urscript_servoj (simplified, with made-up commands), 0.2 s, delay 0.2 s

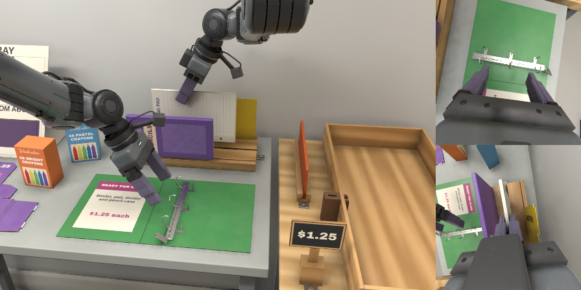R joints 14 0 -1 61 -58 -56 -26, 469 -80 949, 7 47 -88, 99 -15 0, 10. L joints -12 -8 -12 65 -32 -49 117, 238 -34 840, -7 -49 -87, -99 14 0, 80. Torso joints 728. Base. Camera -509 -149 1386, 86 -2 -51, -2 -100 0
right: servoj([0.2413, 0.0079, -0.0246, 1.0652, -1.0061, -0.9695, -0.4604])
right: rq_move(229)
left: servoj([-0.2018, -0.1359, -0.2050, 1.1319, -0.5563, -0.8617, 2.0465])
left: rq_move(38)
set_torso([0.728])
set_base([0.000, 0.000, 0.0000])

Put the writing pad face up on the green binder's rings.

right: servoj([0.2365, 0.0087, 0.1066, 1.2655, -1.4243, -1.0114, 0.0066])
right: rq_move(237)
left: servoj([-0.1993, -0.1371, -0.2068, 1.1272, -0.5533, -0.8593, 2.0452])
